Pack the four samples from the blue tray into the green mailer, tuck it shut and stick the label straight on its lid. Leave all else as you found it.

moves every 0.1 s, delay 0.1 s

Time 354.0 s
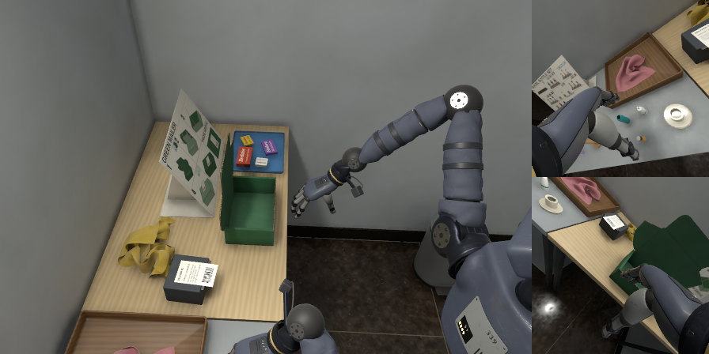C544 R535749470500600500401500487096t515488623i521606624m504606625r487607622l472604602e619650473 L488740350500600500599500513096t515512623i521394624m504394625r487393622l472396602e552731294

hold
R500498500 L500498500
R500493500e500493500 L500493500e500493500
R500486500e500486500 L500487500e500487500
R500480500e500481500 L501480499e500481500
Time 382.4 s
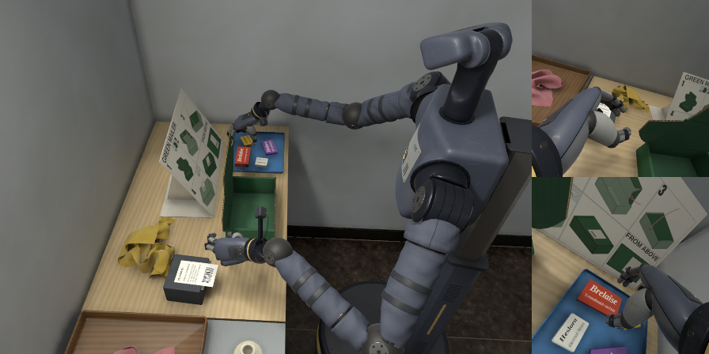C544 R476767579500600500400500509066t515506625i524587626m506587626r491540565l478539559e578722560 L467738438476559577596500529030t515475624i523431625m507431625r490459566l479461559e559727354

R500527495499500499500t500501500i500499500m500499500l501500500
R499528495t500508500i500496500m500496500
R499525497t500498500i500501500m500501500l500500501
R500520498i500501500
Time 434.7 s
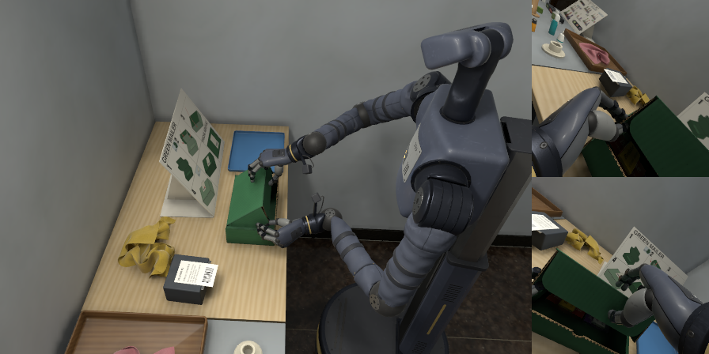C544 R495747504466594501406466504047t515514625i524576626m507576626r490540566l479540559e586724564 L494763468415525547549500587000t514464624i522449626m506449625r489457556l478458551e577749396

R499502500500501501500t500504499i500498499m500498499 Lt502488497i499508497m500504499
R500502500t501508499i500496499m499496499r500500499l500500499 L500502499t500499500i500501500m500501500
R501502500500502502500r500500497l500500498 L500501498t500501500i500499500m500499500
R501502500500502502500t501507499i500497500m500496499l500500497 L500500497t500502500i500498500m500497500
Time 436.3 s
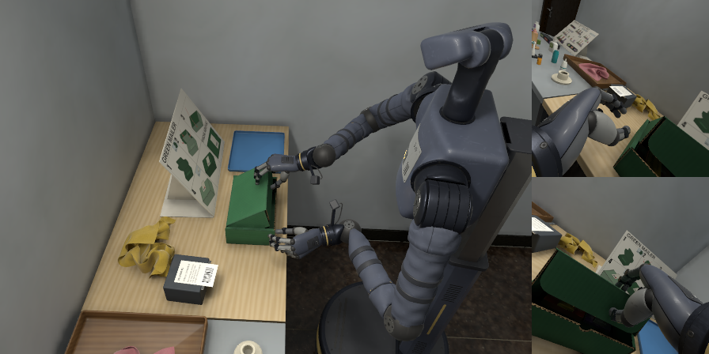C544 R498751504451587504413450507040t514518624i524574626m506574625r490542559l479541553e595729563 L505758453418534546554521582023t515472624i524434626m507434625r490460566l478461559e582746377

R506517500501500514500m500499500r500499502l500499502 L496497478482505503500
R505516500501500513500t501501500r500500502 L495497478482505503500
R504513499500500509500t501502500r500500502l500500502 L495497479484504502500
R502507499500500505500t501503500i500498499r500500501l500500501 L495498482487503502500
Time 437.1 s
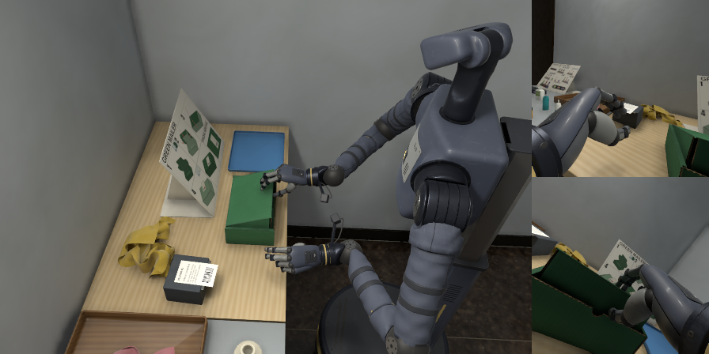C544 R501759504432573505427431506041t515518624i524574625m506574625r490541562l478540556e608735559 L502756438420546538559554560023t515472624i524434626m507434625r490460566l478461559e577737359

Rl501501498
R499501500500500499500t501504499i500498499m500498499 L498500500499500500500t500504500i500496500m500496500
R498500500500500496500t500501500i500499500m500499500r500500501l500499500 L491501496495501500500t500506500i500495500m500494500
R498499500499499493500t500499500i500501500m500501500l500500501 L482502492489503501500t500505500
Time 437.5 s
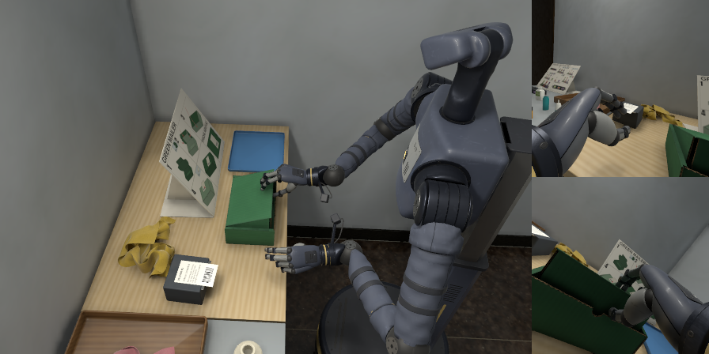C544 R501759504432573505427432506040t515518624i523573625m506574625r490541560l479541554e608735559 L502756438420546537559554560025t515473624i524433626m507433625r490460566l478461559e577737359

R498498500499498492500t500498500i500502500m500502500 L475504489485504502500e481488489
R498498500500498490500t500498500i500503500m500503500l500500501 L472504488483504502500
R499497500500499487500t500497500i500504500m500504500 L471504487482505502500
R501497500499500484500i500505500m500505500r500500502l500500502 L471504486481505502500
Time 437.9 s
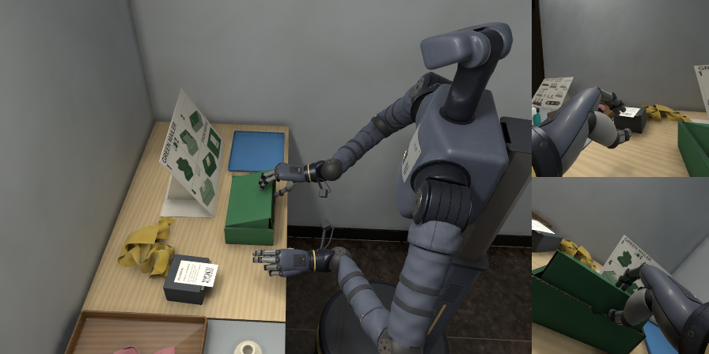C544 R501758504441581503420441505046t514515624i524576625m506576625r490541561l478541555e604733562 L493758434420551532560566545034t515478624i524429626m507428625r490460566l478461559e570733355

R501497500499500482500t501499500i500503500m500503500r500499503l501499503e477487507 L471504486481505503500
R501497500499500480500r500499503 L472504487482504503500
R501499500499500479500r500500502l500499502 L472506488482504502500
R501502500499500479500r500500502 L472508490482504502500
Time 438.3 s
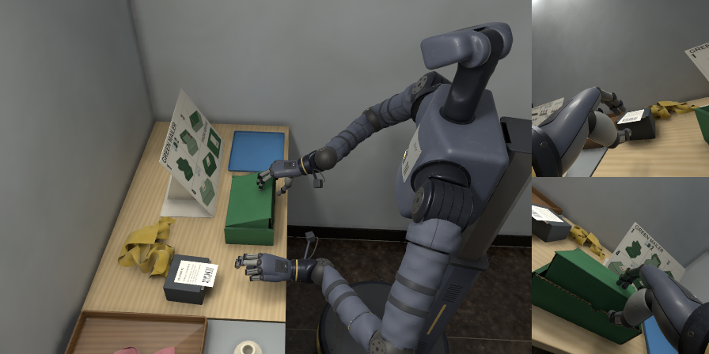C544 R502758504463593502407463506053t515513624i524581626m506582625r490540564l479539558e595728564 L481759428420555522559578520034t515478624i524429626m507428625r490460566l478461559e564727352

R501504500499500480500m500497500l500500501 L474510493484504502500
R502506499499500480500 L477512497488503501500
R502509499499500483500m500496500 L481512501491503501500
R502511500499500487500m500496500 L484511502493502501500
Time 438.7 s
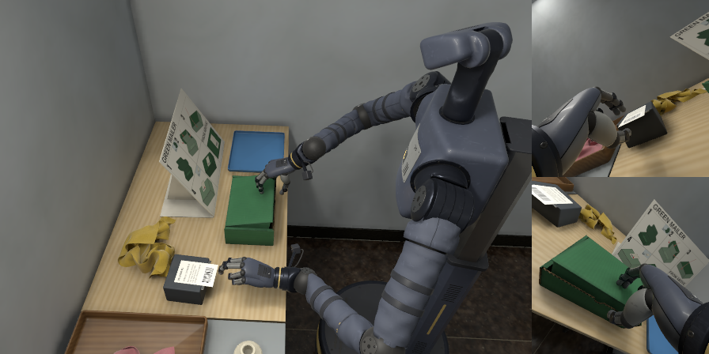C544 R504759504491600500401491506053t515513624i524581626m506583625r490540566l478539559e586724563 L469764424419557514558582499034t515478624i524429626m507428625r490460566l478461559e559726352

R502512500499500492500m500496500 L491507501496501500500
R501511500 L497503501498500500500
R501508501 Le497498499
hold
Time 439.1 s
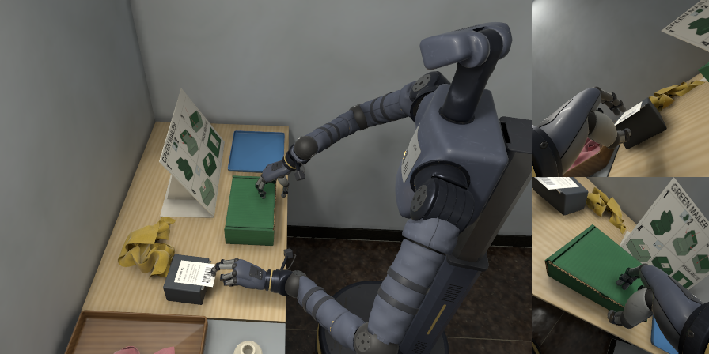C544 R505764504504600499400504506052t515513624i524581626m506579625r490540566l478539559e583724561 L465767425419558511557582492034t515478624i524429626m507428625r490460566l478461559e556726355

Ri500499500
L500500500
R500501501t500504500i500496500m500495500 L499500500t500496500i500505500m500505500
R499494502t500505500i500495500e496495503 L494500501t500495500i500506500
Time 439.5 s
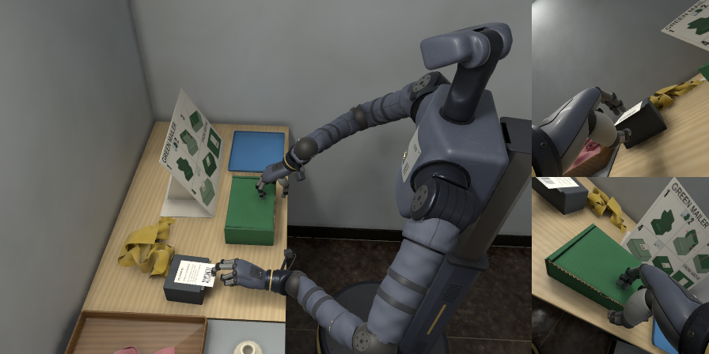C544 R505764504503600499400503506051t515513624i524581625m506578625r490540566l478539559e583724561 L465767425419557511557582492034t515478624i524429626m507428625r490460566l478461559e556726355

R497486505499500500500t500505500m500495500 L488500502t500495500i500506500m500506500
R487482515494500501500t500504500i500495500m500495500 L485500502t500496500i500506500m500506500
R478483527489500502500t500504500i500495500m500495500 L487499501501500500500t500496500i500506500m500506500
R473486534486500502500t500504500i500495500m500495500 L492499501t500496500i500507500m500506500
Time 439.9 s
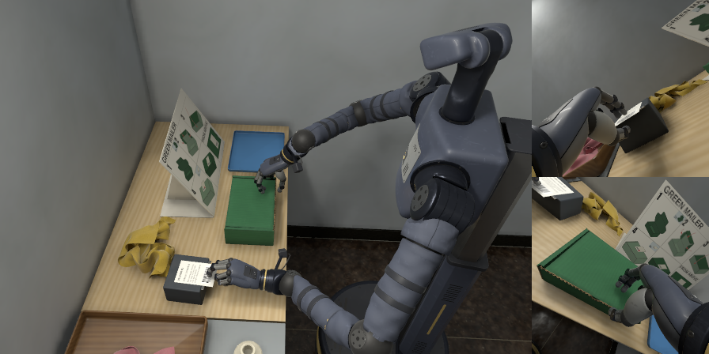C544 R501759508503600493400503506039t515519624i524574625m506571625r490540566l479539559e583722564 L460767425419557511557582492020t515472624i524438626m507436626r490460566l478461559e554727357

R472488535486500502500t500504500i500495500m500495500 Lt500496500i500507499m500506499
R472489534486501502500t500504500i500495500m500495500 Lt500496500i500507499m500506499
R474490532487501502500t500504500i500495500m500495500 Lt500496500i500506500m500505500
R480492525490500502500t500504500i500495500m500495500 Lt500496500i500504500m500504500
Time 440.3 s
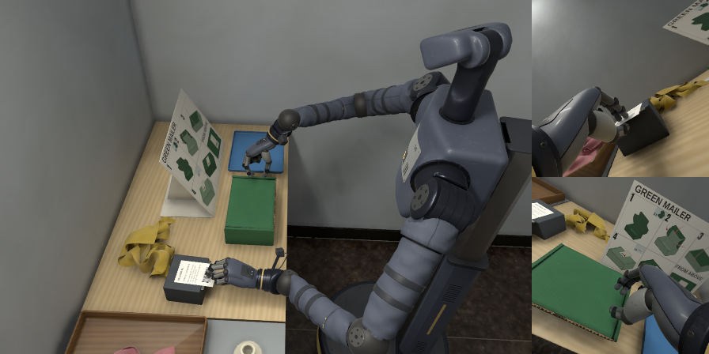C544 R489754522500596473400502506028t516524624i524568625m506565625r490540566l479539559e585717570 L459767426419557512557582493007t515467624i524446625m507444625r490460566l478461559e553727358

R486495518493500502500t499504500i500495500m500495500 Lt500496500i500501500m500505500
R493497509t499504500i500495500m500495500 Lt500494500
Rt500505500i500495500m500495500 Lt500497499i499502499m499501499
Rt500505500i500494500m500495500 Lt500492497i499505498m499503498r500500499l501500499
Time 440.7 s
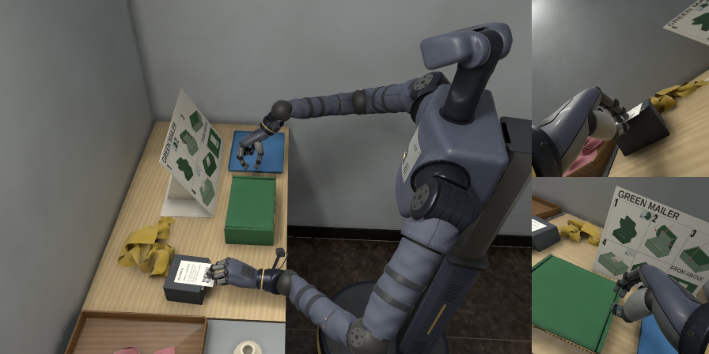C544 R485751528498594465400500505016t515529624i524562626m506559625r490540566l479539559e585715571 L459767426419557511557582493004t515466625i524447626m507447626r490460566l478461559e553727357

Rt500505500i500494500m500495500 L499500500t501492497i499506498m499504498r500500497l501500498
Rt500505500i500494500m500495500 L500495500t501491497m500504498l501500497
Rt500505500i500494500m500496500 L501490500m500504498r500500497
Rt500505500i500495500 L502486500t500492498i498506498m500504498r500500497l500500498
